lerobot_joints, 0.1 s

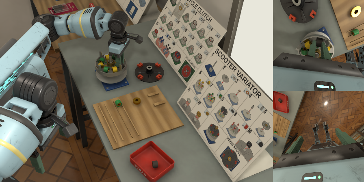R joints 158 15 -81 93 -50 104 -94, 365 -20 1204, 0 0 -100, 0 -100 0, 110. L joints -52 69 93 104 90 -101 -8, 277 640 943, 0 0 -100, -3 -100 0, 18. Torso joints 375. Base. Camera 750 -457 1946, -24 67 -70, 94 34 0
{"right_j1.pos": 158.4, "right_j2.pos": 15.2, "right_j3.pos": -81.1, "right_j4.pos": 93.1, "right_j5.pos": -50.1, "right_j6.pos": 104.4, "right_j7.pos": -93.8, "right_grip.pos": 100, "left_j1.pos": -52.4, "left_j2.pos": 69.2, "left_j3.pos": 92.7, "left_j4.pos": 104.1, "left_j5.pos": 89.5, "left_j6.pos": -100.6, "left_j7.pos": -8.3, "left_grip.pos": 16, "t1.pos": 374.7, "forward.pos": 0.0, "left.pos": 0.0, "turn_left.pos": 0.0}

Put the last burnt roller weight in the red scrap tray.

{"right_j1.pos": 158.4, "right_j2.pos": 15.2, "right_j3.pos": -81.1, "right_j4.pos": 93.2, "right_j5.pos": -50.1, "right_j6.pos": 104.4, "right_j7.pos": -93.8, "right_grip.pos": 100, "left_j1.pos": -52.1, "left_j2.pos": 69.4, "left_j3.pos": 93.3, "left_j4.pos": 104.0, "left_j5.pos": 89.6, "left_j6.pos": -101.6, "left_j7.pos": -8.3, "left_grip.pos": 0, "t1.pos": 374.7, "forward.pos": 0.1, "left.pos": 0.0, "turn_left.pos": 0.0}
